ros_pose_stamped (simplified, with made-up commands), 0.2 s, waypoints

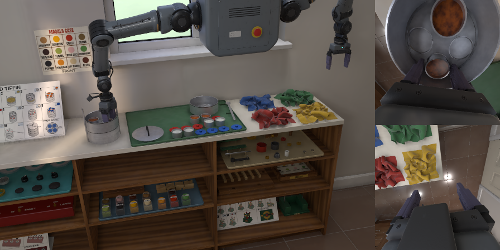R 166 -627 1125, 0 0 -100, 0 -100 0, 94. L 249 605 936, 0 0 -100, 89 -46 0, 64. Base. Camera -1623 566 1822, 87 -17 -45, -22 -98 -4
right_pose: {position: {x: 0.1664, y: -0.6267, z: 1.1253}, orientation: {x: 1.000, y: 0.000, z: 0.000, w: 0.000}}
right_gripper: {position: 0.0940}
left_pose: {position: {x: 0.2487, y: 0.6045, z: 0.9364}, orientation: {x: 0.855, y: 0.519, z: -0.003, w: 0.000}}
left_gripper: {position: 0.0645}
base: {forward: 0.0000, left: 0.0000, turn_left: 0.000}

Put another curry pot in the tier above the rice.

left_pose: {position: {x: 0.2489, y: 0.6041, z: 0.9718}, orientation: {x: 0.855, y: 0.519, z: -0.001, w: 0.001}}
left_gripper: {position: 0.0628}
base: {forward: 0.0002, left: -0.0002, turn_left: 0.000}
